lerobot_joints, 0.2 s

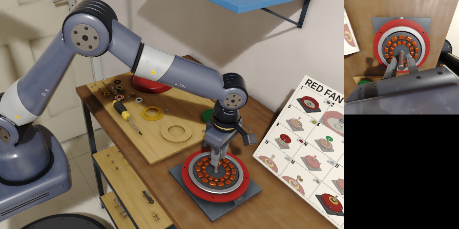R joints 38 49 60 0 71 36, 508 -342 103, 0 1 -100, -96 -28 0, 28. Torso joints 498. Base. Camera 52 -738 715, 46 63 -62, 82 -57 3
{"j1.pos": 37.5, "j2.pos": 49.1, "j3.pos": 59.8, "j4.pos": 0.4, "j5.pos": 71.4, "j6.pos": 35.9, "grip.pos": 26, "t1.pos": 498.3, "forward.pos": 0.0, "left.pos": 0.0, "turn_left.pos": 0.0}

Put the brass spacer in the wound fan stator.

{"j1.pos": 37.4, "j2.pos": 47.9, "j3.pos": 58.5, "j4.pos": 0.4, "j5.pos": 73.9, "j6.pos": 35.9, "grip.pos": 26, "t1.pos": 498.3, "forward.pos": 0.0, "left.pos": -0.2, "turn_left.pos": 0.0}
